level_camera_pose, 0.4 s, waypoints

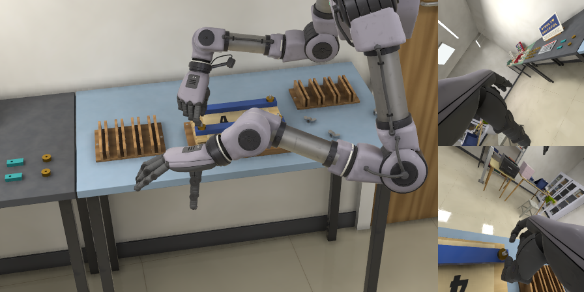R -89 1143 1693, 0 100 0, -33 0 -94, 17, tips 15 24 108, 23 69 110, 5 44 73, -11 40 65, -27 37 58. L -134 954 1149, -41 89 -22, 90 36 -23, 96, tips 15 12 123, 26 -105 124, 5 -106 125, -16 -106 122, -40 -102 103. Base. Camera 1264, -2 59 81, 100 3 0
R478786673500600500467500406017t500500500i500500500m500500500r500500500l500500500 L467738537459589478590536477096t500500500i500500500m500500500r500500500l500500500 B500500500

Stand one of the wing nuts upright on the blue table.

R478783673500600500467500406017m500500501r500500501
